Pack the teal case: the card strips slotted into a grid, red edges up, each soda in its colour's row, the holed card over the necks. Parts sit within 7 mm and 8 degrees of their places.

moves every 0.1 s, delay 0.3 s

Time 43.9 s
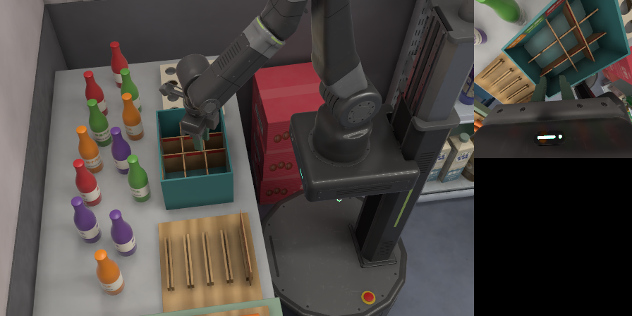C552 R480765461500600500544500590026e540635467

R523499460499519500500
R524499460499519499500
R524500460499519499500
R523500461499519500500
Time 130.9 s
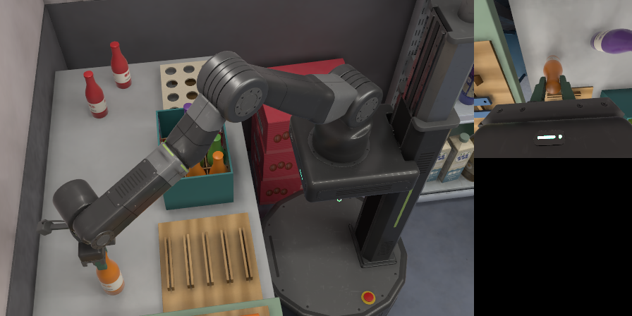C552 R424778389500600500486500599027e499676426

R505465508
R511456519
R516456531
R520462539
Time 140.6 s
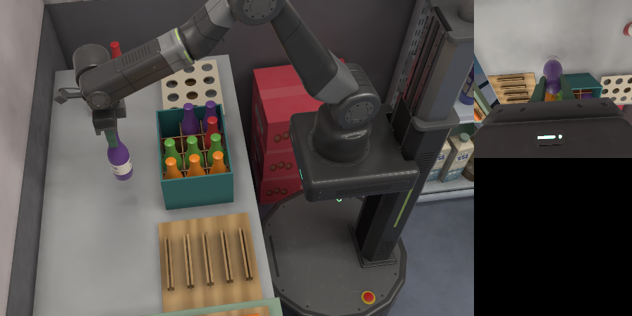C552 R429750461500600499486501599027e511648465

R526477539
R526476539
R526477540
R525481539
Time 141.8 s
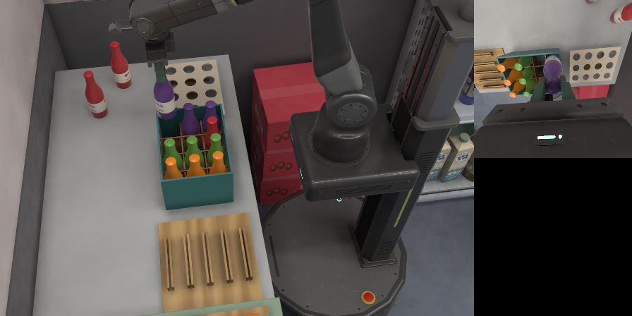C552 R452740497500600500486500599027e532637480

R501509499
R502521498500501500500
R502528499500501500500
R501529500
R501528500
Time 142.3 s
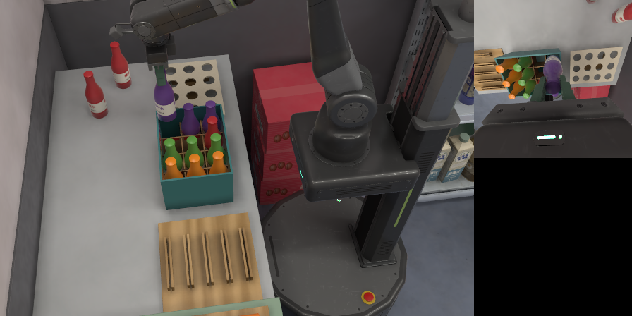C552 R453745497500600500486500599027e530638480

R502527499
R502529499
R501532500
R501530500
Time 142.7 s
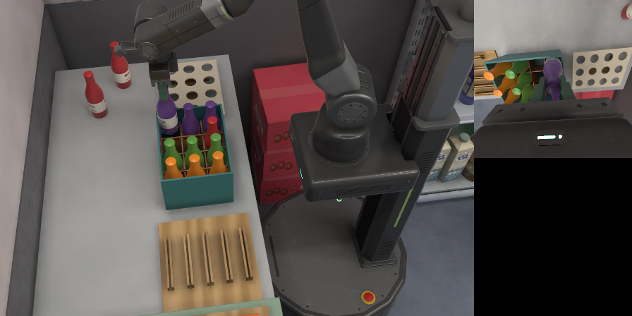C552 R452758497500600500487500599027e523641480

R501526500
R502519500
R501514500500500500519
R501506500
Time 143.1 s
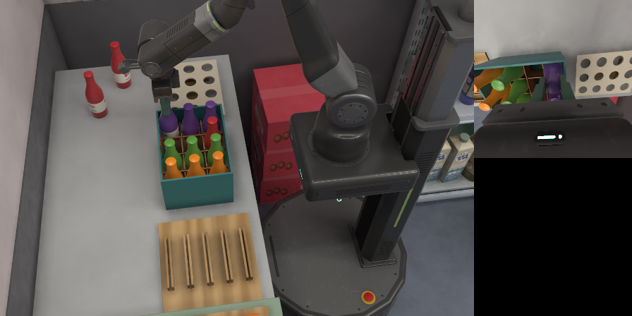C552 R452772497500600500487500599027e514646480

hold
hold
hold
hold
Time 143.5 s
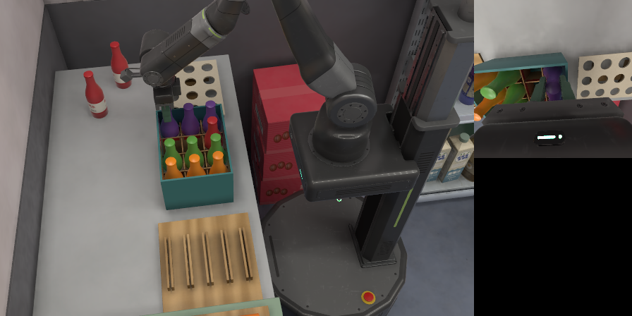C552 R453776497500600500487500599031e511647480

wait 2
R501487500
R501473500
R500460501
R495455504
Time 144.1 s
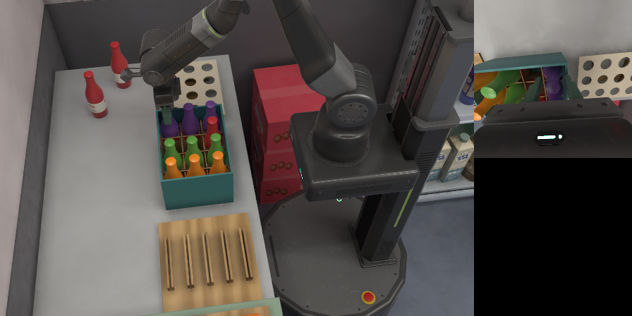C552 R453776497500600500487500599046e512646480

R479467512
R464484521
R455498527
R453502528
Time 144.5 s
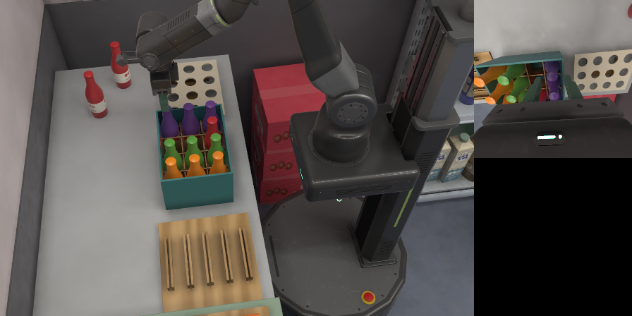C552 R450759498499600500487500599046e520642481

R454504528
R455503527
R455503527
R454503527
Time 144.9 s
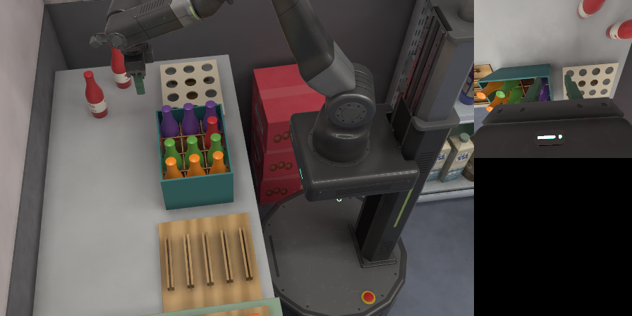C552 R431758510500600500487500599046e505652487

R454504528
R455504527
R461506523
R469510518
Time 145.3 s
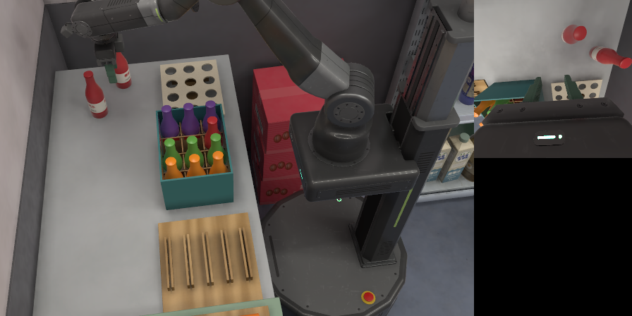C552 R411759522500600500487500599046e489667493

R481512511
R492513505
R499507500
hold
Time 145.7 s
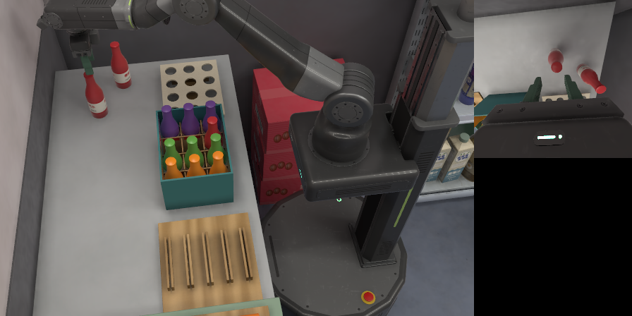C552 R395763531500600500487500599046e478683498

hold
hold
hold
hold
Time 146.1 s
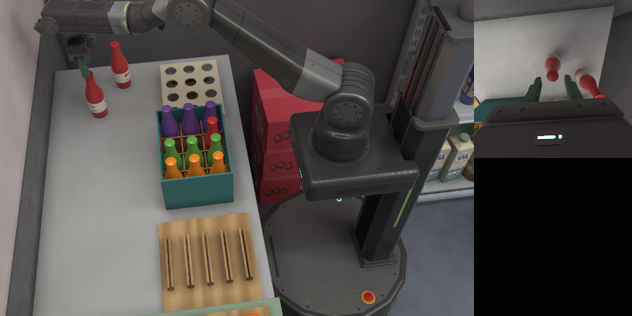C552 R394766532500600500487500599046e477684498

hold
hold
R501499498
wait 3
R502507500
R502515500
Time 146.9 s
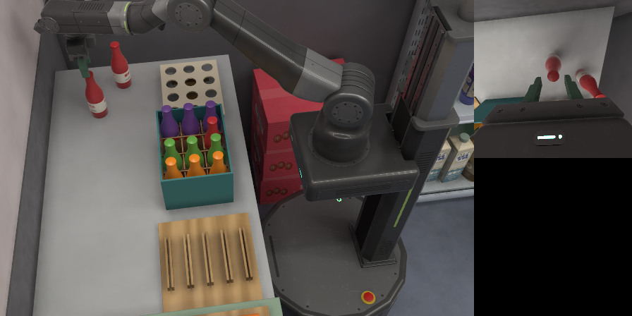C552 R394766532500600500487500599046e477684498

R501520499
R500520499
R501517499500499500500
R502511499
R502505499500500500500
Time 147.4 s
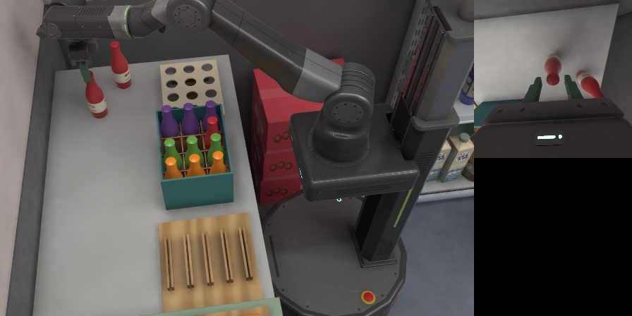C552 R394773532500600500487500599046e476687498

hold
hold
R501498499500500500460
R501498499500500500460
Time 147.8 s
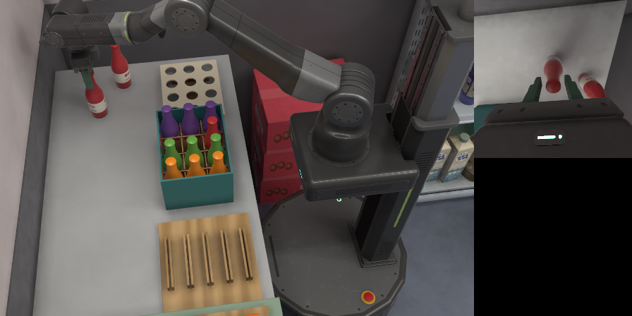C552 R394778532500600500486500599046e475688499

R501499500500500500460
R501499500500500500460
hold
R501499499
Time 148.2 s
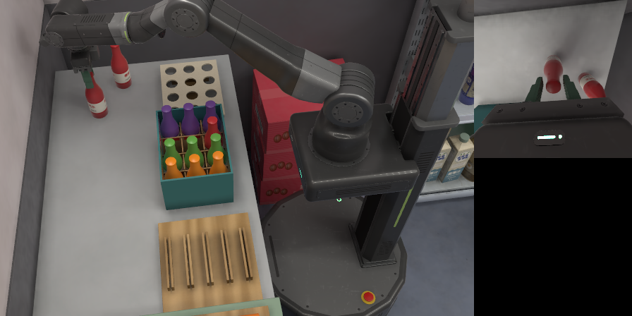C552 R394778532500600500486500599027e475688499

R501497499
R501487499
R502472499
R505456497
R509447494
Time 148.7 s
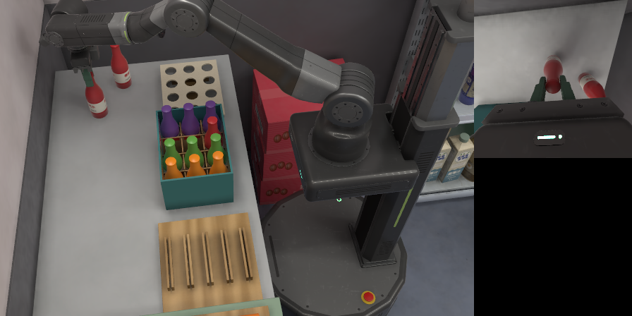C552 R394776532501600499486501599027e475688499

R516446490
R523450486
R531457481
R536463477
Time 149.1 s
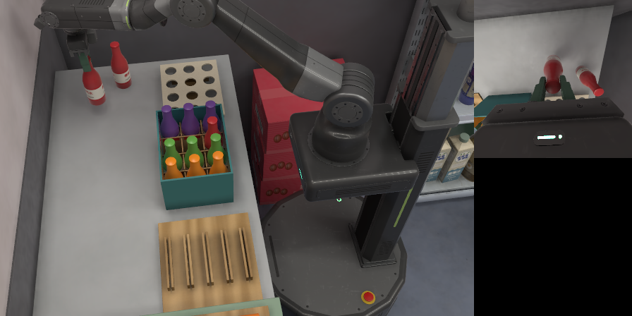C552 R398756530500600500486500599027e482677497

R541470474
R544476473
R545480472
R546482471500500500500
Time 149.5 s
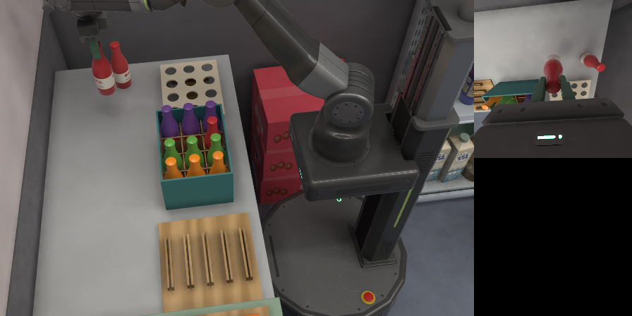C552 R412741520500600500486500599027e497658491

R546483471
R546483471
R546484472
R546484472
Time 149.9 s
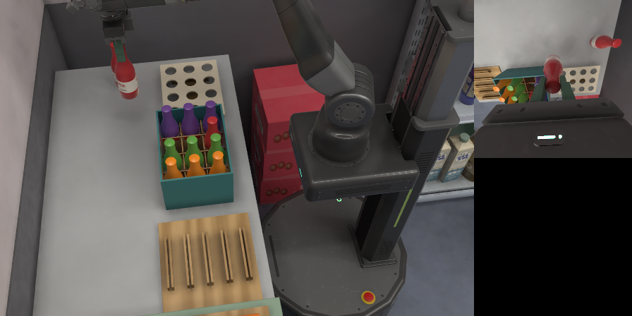C552 R432733508500600500486500599027e516644484

R546483472
R546485472
R545496472
R542508474
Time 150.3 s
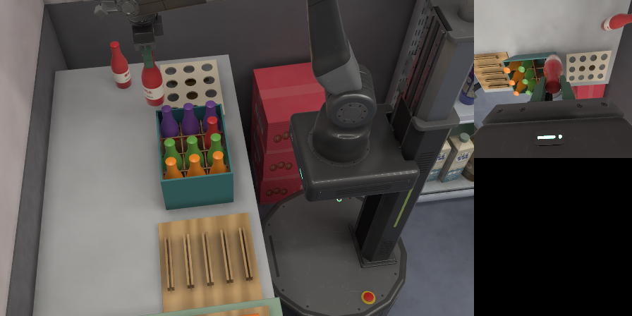C552 R451727496500600500486500599027e536636480

R530522481
R517531489
R507528496
R503518499
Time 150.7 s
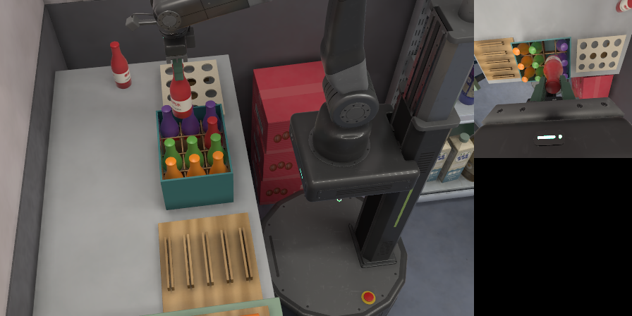C552 R468731485500600500486500599027e551632478

R501508500
hold
hold
hold
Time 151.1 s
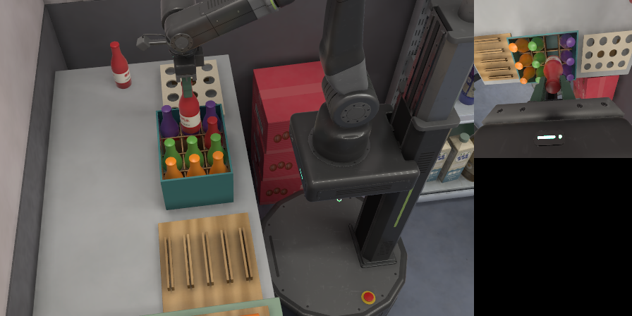C552 R470740484500600500486500599027e548633477

hold
hold
R500499501
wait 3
R501509499
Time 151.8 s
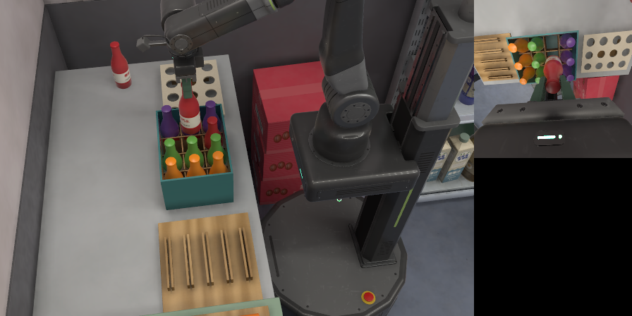C552 R470740484500600500486500599027e548633477

R500521499
R500529499
R501530500
R501529500
R501527500
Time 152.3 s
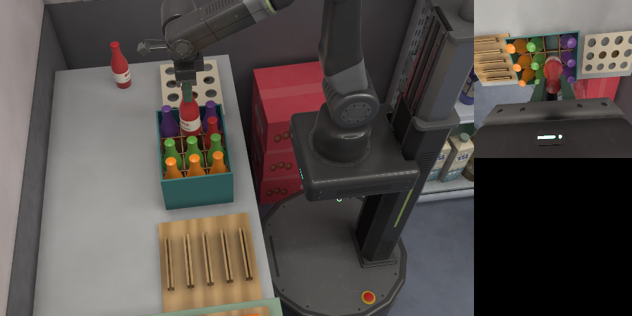C552 R469747484500600500486500599027e543634476

R501529500
R501532500
R501531500
R501526500
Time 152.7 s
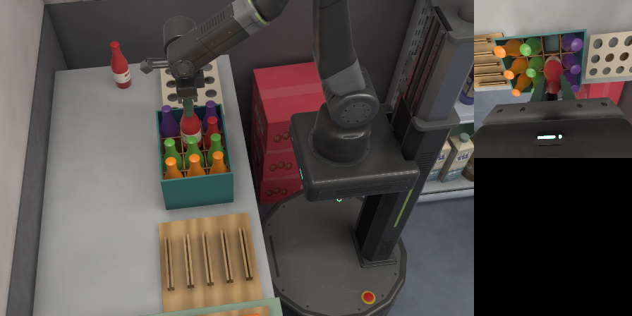C552 R469760484500600500486500599027e533637475

R502519500
R502514500500500500519
R501507500
hold
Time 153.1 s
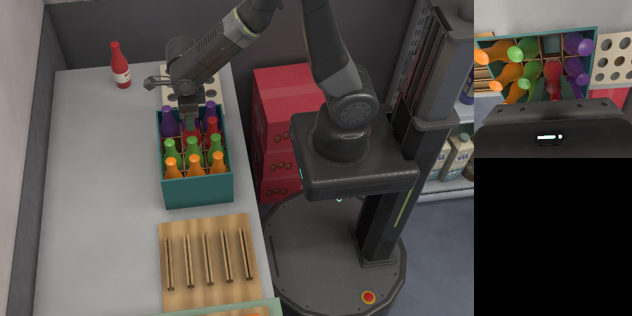C552 R469773484500600500486500599027e523641474

hold
hold
hold
R501488500
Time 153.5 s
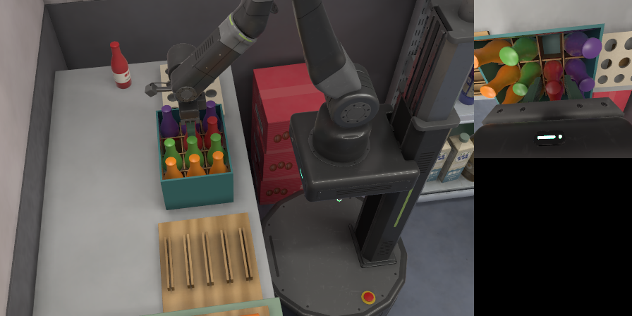C552 R469776484500600500486500599046e522642474

R501474501
R500461502
R498456505
R487465517
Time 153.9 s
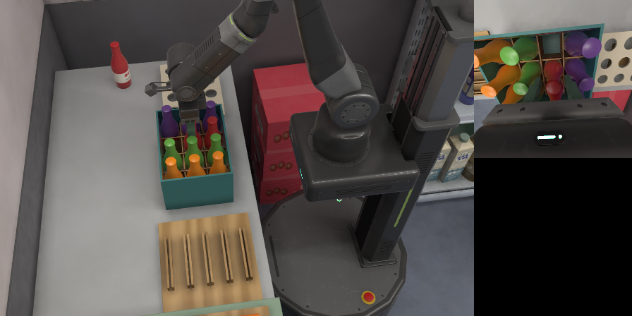C552 R469773484500600500486500599046e526639475

R477481531
R470494540
R468500542
R468502542
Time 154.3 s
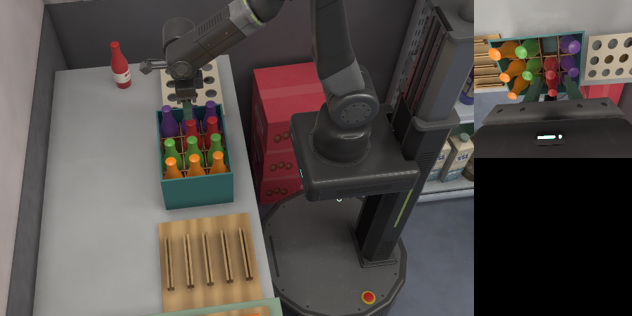C552 R465757489500600500486500599046e532637478

R468503542
R469502542
R469502542
R469502541
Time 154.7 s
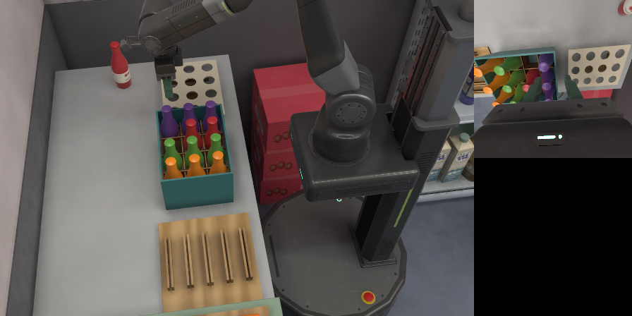C552 R452757508500600499486501599046e519643485

R469502541
R468501541
R468501541
R469502541
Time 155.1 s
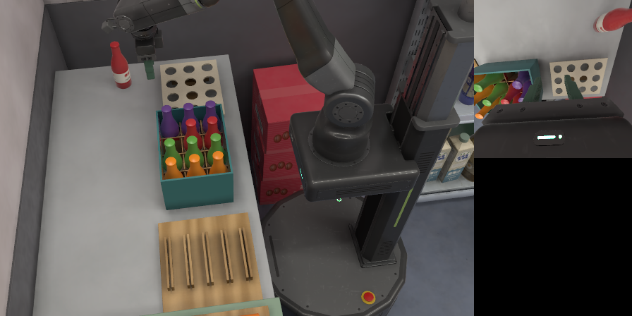C552 R438758526500600499486501599046e507651494

R469502541
R469502541
R470502540
R474505535
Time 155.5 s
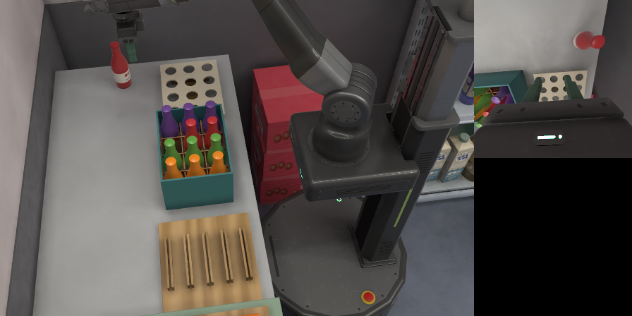C552 R424759544501600499486501599046e495663505

R479509528
R487512516
R495512506
R500507500
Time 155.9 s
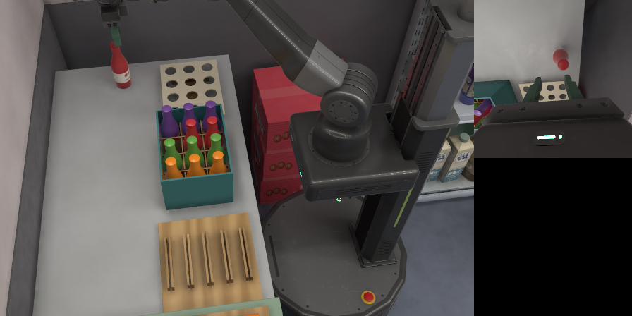C552 R411761561501600499486501599046e485679514

hold
hold
R501499499
hold
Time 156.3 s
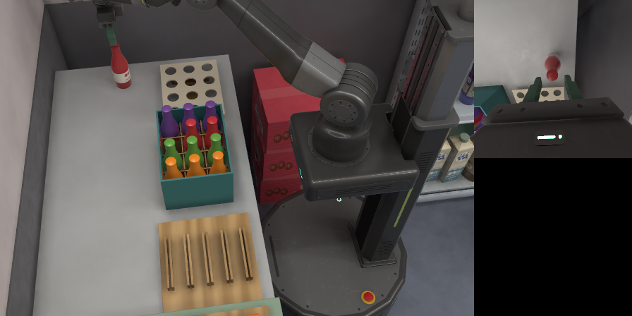C552 R409766564500600500486500599046e484682515

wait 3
R502499498
hold
R501498499
hold
R501503499
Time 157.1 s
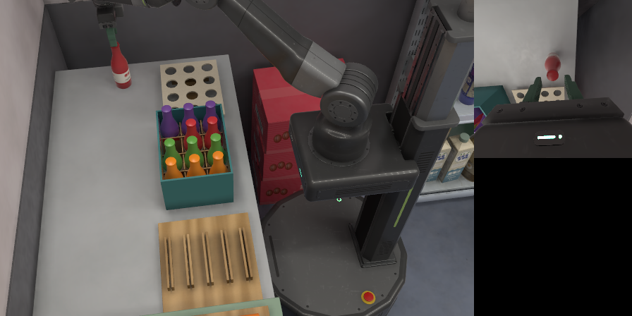C552 R409766564500600500486500599046e484682515

R501512499501501500500
R500518499
R500521499
R501519499
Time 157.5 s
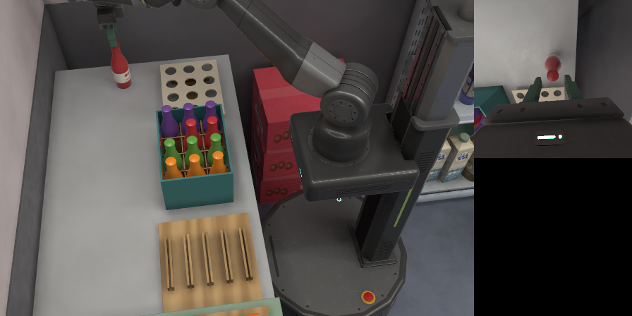C552 R409768564500600500487500599046e483683515

R502514499
R501508499
R501503499
hold
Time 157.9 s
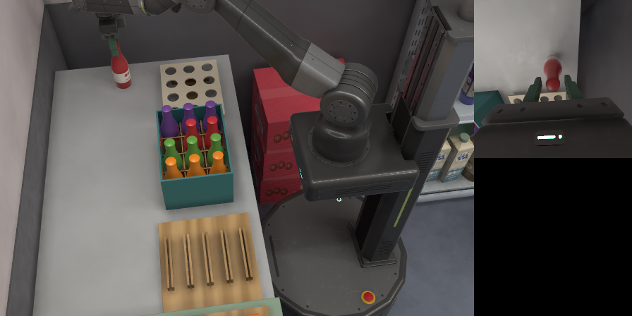C552 R408776563500600500487500599046e482686515

R501499499500500500460
R501499499500500500460
R501499499500500501460
hold
hold
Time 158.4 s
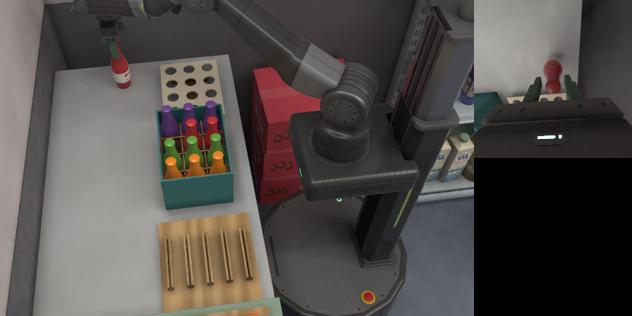C552 R408778563500600500487500599046e481686515

hold
hold
R501499500500500500468
R501497500
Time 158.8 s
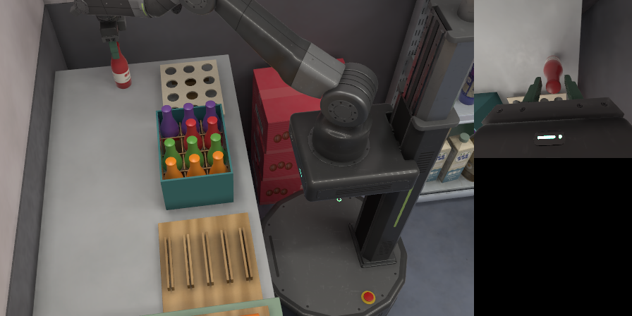C552 R408778563499600500487500599043e482686515

R501486499
R502473497
R507460490
R512453481
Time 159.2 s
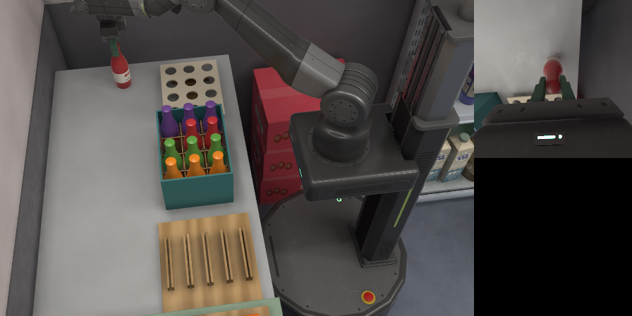C552 R408777563500600500487500599027e482685515

R517454472
R520461465
R523469460
R525473458
